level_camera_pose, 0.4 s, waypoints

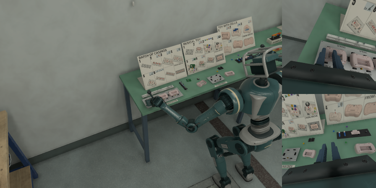R 888 1269 1762, -44 56 70, 85 1 53, 16. L -14 1379 1390, -33 60 73, 91 -1 42, 22. Base. Camera 2242, -4 68 73, 100 6 0
R722817690456556570585501553016 L497845598467560573591499542022 B500500500

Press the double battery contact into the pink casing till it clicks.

L494845597472571565591497542022
